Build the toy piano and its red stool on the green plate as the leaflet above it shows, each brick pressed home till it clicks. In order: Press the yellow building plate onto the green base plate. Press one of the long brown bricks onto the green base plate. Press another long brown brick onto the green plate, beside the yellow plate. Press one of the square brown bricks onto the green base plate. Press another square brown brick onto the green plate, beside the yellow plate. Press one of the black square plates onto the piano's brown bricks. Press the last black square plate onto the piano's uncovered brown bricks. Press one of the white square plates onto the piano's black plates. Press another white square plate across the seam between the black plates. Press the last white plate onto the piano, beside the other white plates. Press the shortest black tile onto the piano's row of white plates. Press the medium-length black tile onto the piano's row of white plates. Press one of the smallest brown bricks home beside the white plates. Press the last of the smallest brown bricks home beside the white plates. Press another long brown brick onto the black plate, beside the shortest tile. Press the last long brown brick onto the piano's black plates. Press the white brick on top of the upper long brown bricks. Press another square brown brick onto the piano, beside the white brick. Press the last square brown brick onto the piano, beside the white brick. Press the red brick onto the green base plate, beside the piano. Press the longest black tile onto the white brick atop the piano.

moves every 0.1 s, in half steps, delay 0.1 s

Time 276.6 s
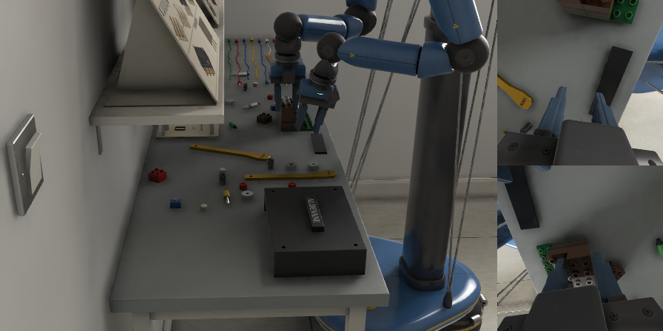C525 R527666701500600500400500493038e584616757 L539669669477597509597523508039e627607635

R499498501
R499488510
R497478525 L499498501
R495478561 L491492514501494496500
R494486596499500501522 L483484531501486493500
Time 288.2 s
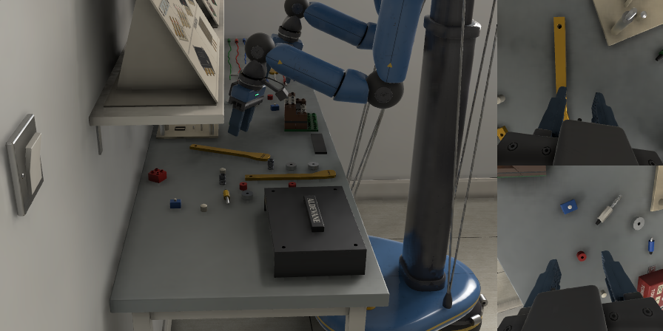C525 R523663759475597501403475493060e613630756 L494669667476597505551509586039e584634651

L471504470506502506500
L447506446511504509500
L426506424517504511500
L410506412518502513500
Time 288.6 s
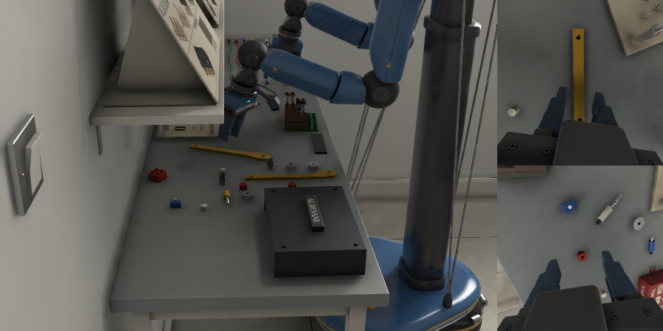C525 R523663759475597501403475493060e613630756 L485670658471595512552505585039e581634650

L405504409515502513500
L403500407511502509500
L403498407506502503500
L402498412500502497500
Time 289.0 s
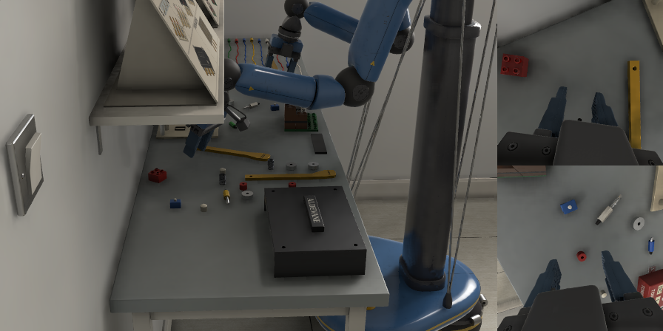C525 R523663759475597501403475493060e613630756 L464671638465591523554499584039e564631644

L407502417493500490500
L433508440485496479500
L462514467479496470500
L483512489479498470500
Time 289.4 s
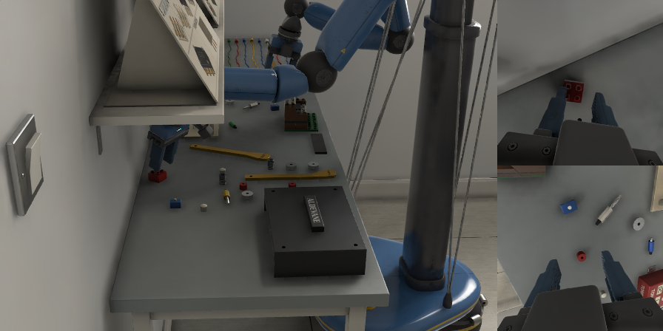C525 R522663759475597501403475493060e613630756 L447673623476596517553499585039e541618635

R501500501 L496506499482498476500
L500502503489498489500
hold
L501498499499500499500
